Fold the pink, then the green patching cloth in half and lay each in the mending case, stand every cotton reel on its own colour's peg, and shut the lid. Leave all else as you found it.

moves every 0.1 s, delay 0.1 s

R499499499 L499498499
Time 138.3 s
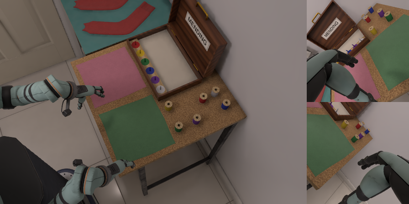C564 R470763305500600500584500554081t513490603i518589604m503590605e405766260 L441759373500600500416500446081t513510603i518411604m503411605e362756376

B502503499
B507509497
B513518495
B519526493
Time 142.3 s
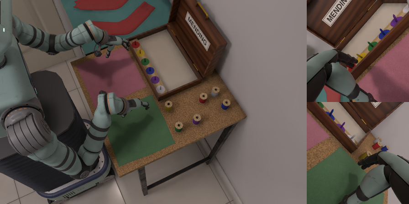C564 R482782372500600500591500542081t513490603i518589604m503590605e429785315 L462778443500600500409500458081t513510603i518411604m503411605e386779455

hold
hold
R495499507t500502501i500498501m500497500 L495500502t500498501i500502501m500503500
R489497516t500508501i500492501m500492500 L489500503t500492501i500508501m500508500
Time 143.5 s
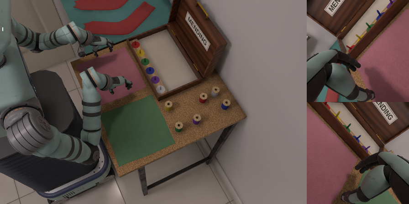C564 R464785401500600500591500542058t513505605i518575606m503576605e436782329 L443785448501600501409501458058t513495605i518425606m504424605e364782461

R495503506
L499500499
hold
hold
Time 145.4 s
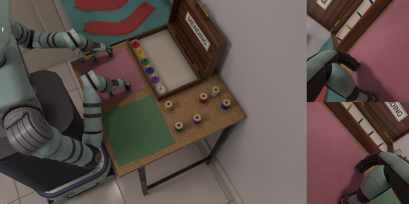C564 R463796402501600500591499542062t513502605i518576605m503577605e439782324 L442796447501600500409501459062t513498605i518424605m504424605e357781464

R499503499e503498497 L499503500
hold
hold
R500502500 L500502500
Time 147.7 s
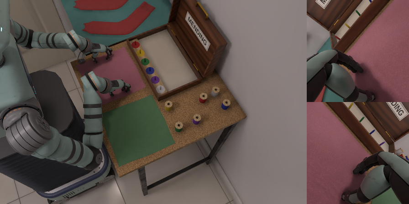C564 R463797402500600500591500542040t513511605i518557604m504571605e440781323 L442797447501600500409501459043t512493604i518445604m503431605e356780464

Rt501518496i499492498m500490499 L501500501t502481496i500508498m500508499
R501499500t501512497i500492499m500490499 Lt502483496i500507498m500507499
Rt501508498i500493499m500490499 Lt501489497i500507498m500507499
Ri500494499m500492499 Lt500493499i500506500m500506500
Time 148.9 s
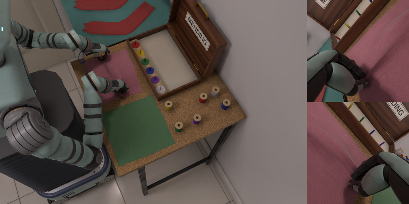C564 R463797402500600500591500542002t514533602i517544604m504551604e440781323 L442797447501600500409501459002t514471603i518460604m503453602e357780464

R499497499t501513495m500495499 L499497499t501484495
R499493499i499489496 L499494499t500483494m500502500
R500486499t501514495 L499487499i498513494m500502500
R500480499i499488495m500496499 L499479499t502483494i499515493m500503500e510501498
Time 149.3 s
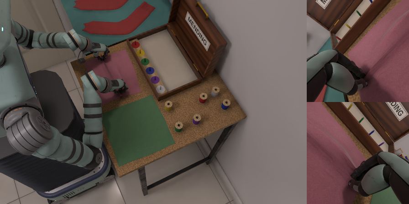C564 R463795402500600500591500542001t514532602i518544604m504548604e439781324 L442796447501600500409501459001t513470603i517459605m503454603e357780464

R499474500t502515494i500487495 L499473499e514502496
R499471499m500496499 L500470500e518503492
R499475499t502516494 L500475500t502482493m501503499
R500482499i502487495 L500482499t502481493i498516492
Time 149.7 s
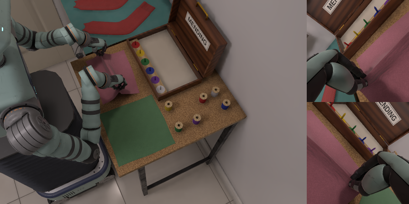C564 R463784402500600500591500542000t512532603i514543605m503546603e435782332 L442784447501600500409501459000t513470604i517459605m503455603e364782460

R500490499m500497499 L499490499
Rt503517493i502486494 Lm500503499
Rt502518493i501486494m500496498
Lm500504498
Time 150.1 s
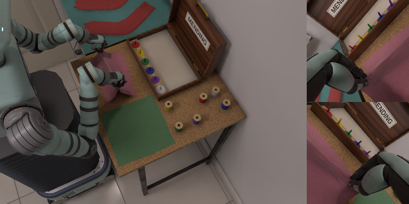C564 R463781402500600500591500542000t513532603i516543605m503546604e434783335 L442781447501600500409501459000t513470604i518459605m504455604e366782459

hold
Ri501485494
R499498499
R499497499m501495498
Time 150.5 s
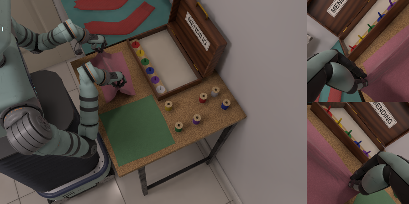C564 R463781402500600500591500542000t513532604i516543605m503546604e434783334 L442781447501600500409501459000t513470604i518459605m504455604e366782459

Rt502520492
Ri500486493
R499499499
Rm500495498
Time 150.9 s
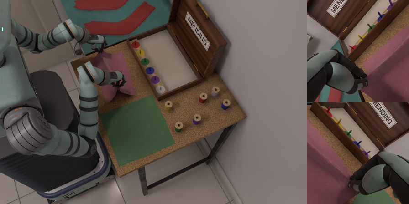C564 R463780402500600500591500542000t513531604i516542605m504546604e433783335 L442781447501600500409501459000t513470604i518459605m504455604e366782459

hold
hold
hold
Re511497496
Re529490490
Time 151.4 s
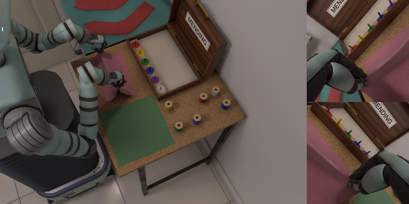C564 R463780402500600500591500542000t513532604i518543606m504546604e433783335 L442781447501600500409501459000t513470604i518459605m504455604e366782459

Re541484487 L500498499
Re545478487
R499498500e547472488
Re548464490
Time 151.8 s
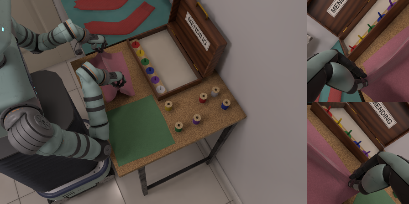C564 R463780402501600500591499542000t513532604i518543606m504546604e449776330 L442781447501600500409501459000t513470604i518459605m504455604e366782459

Re548458492
Re546452496
Re542448500
R500496499e535447504 L500496500
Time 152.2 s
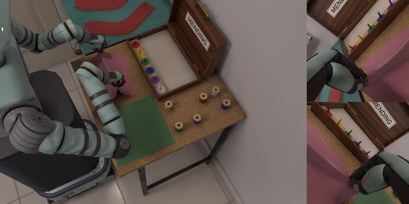C564 R463780402501600500591499542000t513532604i518543606m504546604e469759327 L442781447501600500409501459000t513470604i518459605m504455604e366782459

R503487500e525456505 L502487501
R505477502e515469505 L505478501
R507470503 L507471501e532499485
R508466503 L509466501e537491498
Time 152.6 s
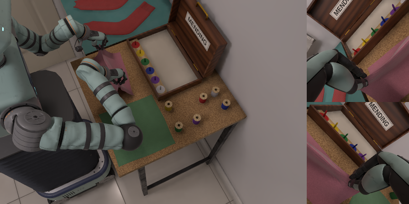C564 R465774403501600500591499542000t513532604i518543606m504546604e480740329 L444774448501600500409501459000t513470604i518459605m504455604e371783456

R512462504 L513462502e537465553
R518458507500500501500 L519457505500500500500e537434590
R526460510500500500500 L525460511500499500500e535431572
R536469512501500497500 L534469513501499498500e529458527
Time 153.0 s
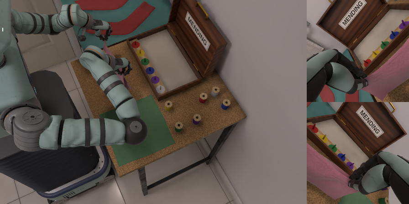C564 R472758405500600500591500542000t513532604i518543606m504546604e484728330 L452758450501600501409502459000t513470604i518459605m504455604e387767474

R544481511503500495500 L543480511502500495500e524481502
R549490511503500494500 L549488510502500494500e521493491
R550496512503500493500e495519501 L551495512502500494500e519496489
R550498513503500493500e495516503 L550497514503500493500e518495489
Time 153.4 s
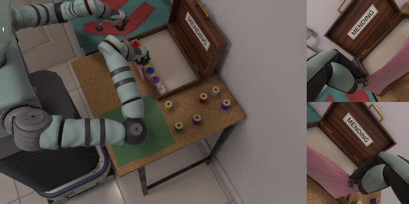C564 R492750411506600503591493542000t513532604i518543606m504546604e484727329 L472751455507600503409507458000t513470604i518459605m504455604e399755480

R549500514503500493500 L548499515504500493500e517493491
R546502515503500493500 L547501515504500493500
R544503515504500493500 L545503516503500492500
R542505516504500492500 L542505517503501492500
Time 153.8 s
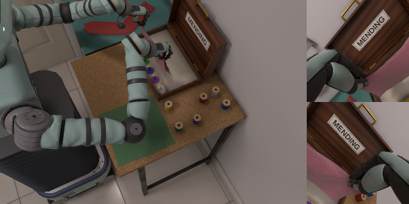C564 R514751417514599507590484541000t513532604i518543606m504546604e483731332 L494751461515599507411516458000t513470604i518459605m504455604e407751476

R541507516504500492500 L541507518504501492500
R540508517504500492500 L541507519504500492500
R539509517503500492500 L539508518504500492500
R536510516503500493500 L536510517504500492500
